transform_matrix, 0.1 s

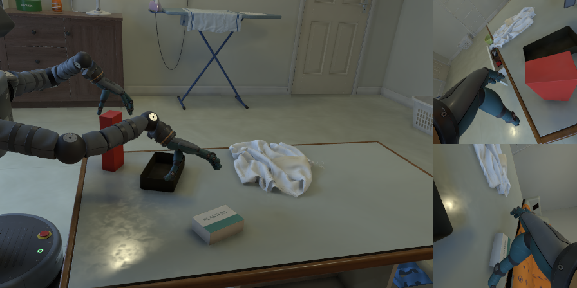R 668 -176 104, 15 -50 -85, 98 15 8, 96, tips 15 -36 106, 22 129 107, 5 131 109, -12 131 104, -30 124 85. L 432 230 185, 0 0 -100, -100 0 0, 96, tips 15 12 123, 21 -106 124, 4 -106 125, -13 -107 122, -28 -104 102. Camera 453 -1188 671, 25 88 -40, 97 -24 7
right matrix: -0.088 0.985 0.151 0.668 0.853 0.152 -0.499 -0.176 -0.515 0.085 -0.853 0.104; gripper: 0.096; thumb: 0.015 -0.036 0.106; index: 0.022 0.129 0.107; middle: 0.005 0.131 0.109; ring: -0.012 0.131 0.104; little: -0.030 0.124 0.085
left matrix: 0.000 -1.000 -0.002 0.432 -1.000 0.000 0.000 0.230 0.000 0.002 -1.000 0.185; gripper: 0.096; thumb: 0.015 0.012 0.123; index: 0.021 -0.106 0.124; middle: 0.004 -0.106 0.125; ring: -0.013 -0.107 0.122; little: -0.028 -0.104 0.102

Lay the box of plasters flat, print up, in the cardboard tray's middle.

right matrix: -0.158 0.967 0.199 0.681 0.771 0.247 -0.587 -0.215 -0.617 0.060 -0.785 0.104; thumb: 0.016 -0.037 0.107; little: -0.031 0.126 0.083
left matrix: 0.000 -1.000 -0.001 0.432 -1.000 0.000 0.000 0.230 0.000 0.001 -1.000 0.185
